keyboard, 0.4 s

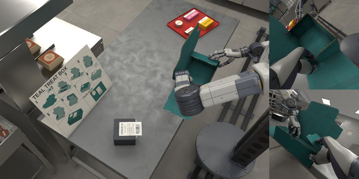R 520 1099 979, -54 82 -16, -84 -51 20, 64, tips 21 38 124, 19 115 120, 3 119 123, -13 117 118, -28 105 102. L 297 1148 819, -6 100 -8, -50 -10 -86, 24, tips 15 -44 122, 21 -57 121, 2 -108 124, -12 -102 122, -28 -82 109. Base. Camera 2010, 0 81 58, 100 0 0

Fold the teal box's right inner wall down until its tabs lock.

R> d1 r1 x3 thumb 0 -4 0 index 8 5 -3 middle 1 -2 0 L> x15
